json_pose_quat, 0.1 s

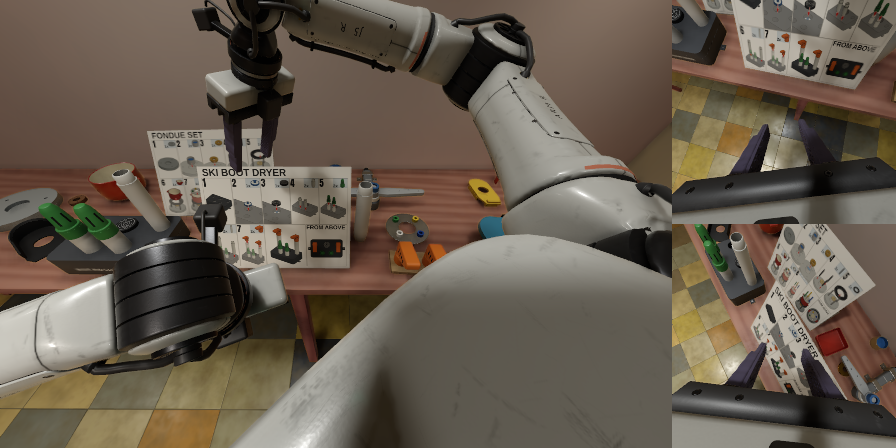R 564 -211 316, 39 9 -91, 19 -98 -1, 65. L 359 -64 172, 39 -15 -91, -35 -94 0, 54. Base. Head -42 45. Camera 131 -54 548, 52 -47 -71, -67 -74 0
{"right": {"position": [0.564, -0.211, 0.316], "rotation": [0.027, -0.974, -0.094, -0.205], "gripper": 0.065}, "left": {"position": [0.359, -0.064, 0.172], "rotation": [0.039, 0.961, -0.172, 0.212], "gripper": 0.054}, "base": [0.000, 0.000, 0.000], "head": [-0.734, 0.786]}

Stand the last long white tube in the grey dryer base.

{"right": {"position": [0.563, -0.213, 0.317], "rotation": [0.028, -0.974, -0.094, -0.206]}, "left": {"rotation": [0.038, 0.961, -0.172, 0.212]}, "base": [0.000, 0.000, -0.096], "head": [-0.733, 0.785]}
